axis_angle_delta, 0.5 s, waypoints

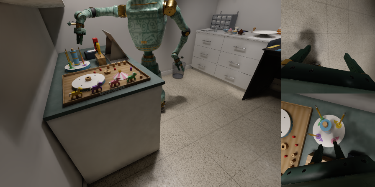R 521 -484 1008, 37 -11 -92, -28 -96 0, 34. L -124 393 538, 8 46 -89, 84 45 31, 110. Base. Camera 1484 434 1233, -78 -30 -55, -32 95 -6

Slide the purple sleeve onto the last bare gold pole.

right position: 2.2 19.7 -4.6; rotation: 0.03 0.14 -0.99 5.7
left position: 0.0 0.0 0.0
base: 0.0 0.0 0.0
